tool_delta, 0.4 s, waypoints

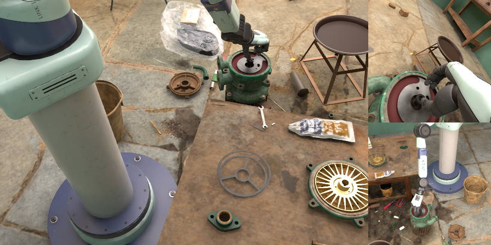R 203 853 1022, 7 100 6, 75 -10 65, 27, tips 15 28 124, 24 70 125, 6 69 125, -10 40 66, -21 40 59. Camera 1187, -5 77 64, 100 6 0

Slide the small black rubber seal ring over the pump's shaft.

R501501503499500500509t497491501i500500501m500500500r500500500l500500500
